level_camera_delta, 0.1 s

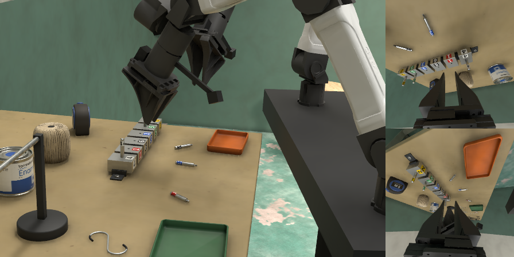R 30 319 1280, -35 78 -52, 83 1 -55, 24. L -68 356 1108, -47 87 18, -41 -3 -91, 24. Camera 461, 1 32 95, 100 -4 0

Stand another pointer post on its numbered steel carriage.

R500500500500500500500 L531511506502494504500
